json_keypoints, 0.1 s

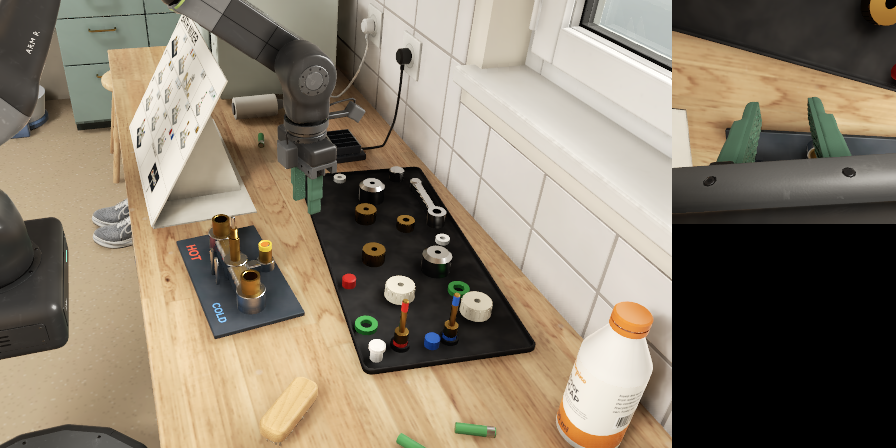R 571 -38 93, 2 0 -100, 24 -97 0, 39. Base. Camera 299 -918 670, 29 78 -56, 95 -32 4
{"arm": {"points": [568.5, -38.8, 212.6, 563.5, -9.7, 92.6, 577.7, -66.8, 92.6]}, "base": [0.0, 0.0, 0.000]}

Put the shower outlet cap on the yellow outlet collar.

{"arm": {"points": [608.9, -11.7, 208.7, 601.4, 17.0, 88.8, 624.2, -37.2, 88.8]}, "base": [0.1, 0.1, 0.000]}
